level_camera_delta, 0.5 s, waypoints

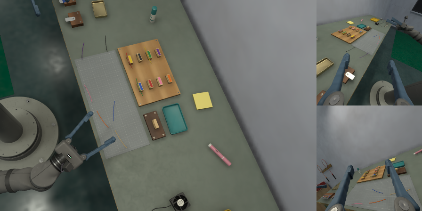R -49 989 286, 72 -16 67, 68 36 -64, 104. L -281 1017 804, 58 44 -69, -74 -7 -67, 124. Camera 1973, 14 92 36, 99 -15 0

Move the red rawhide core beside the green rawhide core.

R552546694517526543500
